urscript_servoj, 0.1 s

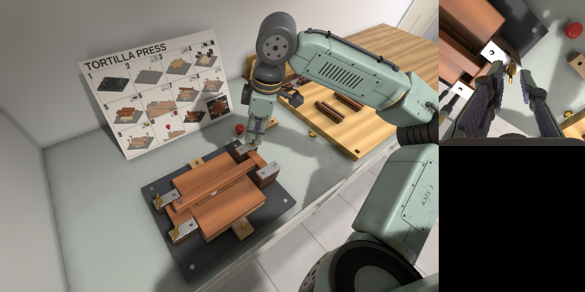R joints 60 110 -61 112 121 -107 1, 603 14 1031, 0 0 -100, 87 -49 0, 23. Torso joints 596. Base. Camera 261 218 1444, 60 -19 -78, -26 -96 3
servoj([1.0475, 1.9265, -1.0666, 1.9606, 2.1132, -1.8650, 0.0244])
rq_move(206)
set_torso([0.596])
set_base([0.000, 0.000, 0.0000])

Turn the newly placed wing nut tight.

servoj([1.0538, 1.9223, -1.0782, 1.9713, 2.1065, -1.8525, 0.0559])
set_base([0.000, 0.000, -0.0001])
